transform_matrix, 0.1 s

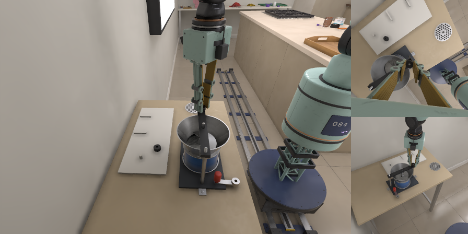R 281 -660 189, 0 0 -100, -75 66 0, 26. Camera 810 -715 527, -80 -6 -60, -6 100 -2
matrix: -0.664 -0.748 0.002 0.281 -0.748 0.664 -0.002 -0.660 0.001 -0.003 -1.000 0.189; gripper: 0.026

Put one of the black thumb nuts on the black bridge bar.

matrix: -0.884 -0.468 0.007 0.281 -0.468 0.884 -0.008 -0.660 -0.002 -0.011 -1.000 0.187; gripper: 0.013
